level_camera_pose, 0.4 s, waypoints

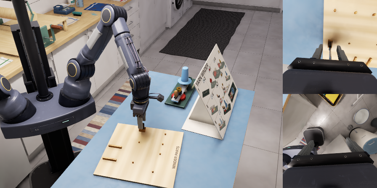R -769 600 712, 0 100 0, -91 0 -41, 110. L -27 850 1005, 0 100 0, -25 0 -97, 47. Base. Camera 1768, -2 57 82, 100 4 0
R308650428500600500409500459110 L493713501500600500475500403047 B500500500

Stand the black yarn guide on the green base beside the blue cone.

L493713501500600500475500403007
